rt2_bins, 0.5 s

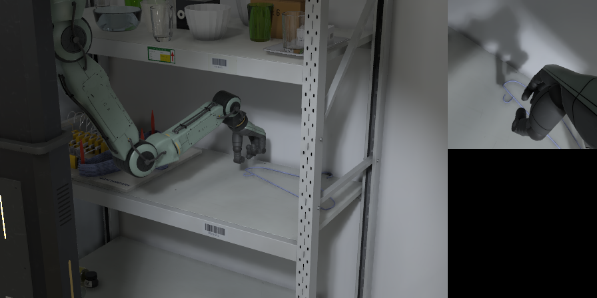R 689 -218 66, 2 -1 -100, 98 -22 2, 10, tips 22 34 128, 24 73 130, 8 53 89, -13 48 79. Base. Camera -1274 -1101 901, 84 41 -35, 44 -90 -1

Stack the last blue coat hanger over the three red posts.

0 142 83 111 133 132 78 245 128 132 128 128 128 128 128 127 128 128 128 127 128 128 128
